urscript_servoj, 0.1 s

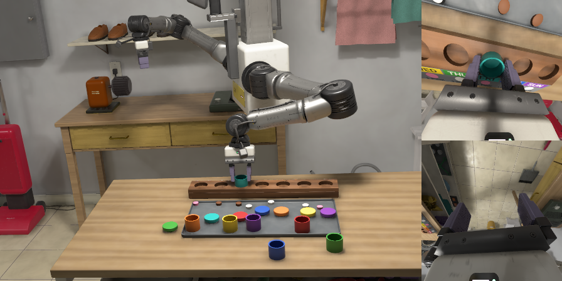R joints 125 51 -101 108 -64 98 -123, 453 -251 330, 0 0 -100, 0 -100 0, 94. L joints 85 117 -102 139 67 -80 99, 211 518 61, 6 20 -98, 96 -29 0, 42. Torso joints 340. Base. Camera 546 2113 763, -14 -93 -33, -98 18 -8
servoj([2.1828, 0.8866, -1.7687, 1.8925, -1.1189, 1.7180, -2.1406]) # right
rq_move(0) # right
servoj([1.4922, 2.0419, -1.7744, 2.4331, 1.1761, -1.3931, 1.7217]) # left
rq_move(141) # left
set_torso([0.340])
set_base([0.000, 0.000, 0.0000])

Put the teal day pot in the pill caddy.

servoj([1.4871, 2.0371, -1.7845, 2.4353, 1.1570, -1.3877, 1.7335]) # left
rq_move(101) # left
set_base([0.000, 0.000, -0.0004])
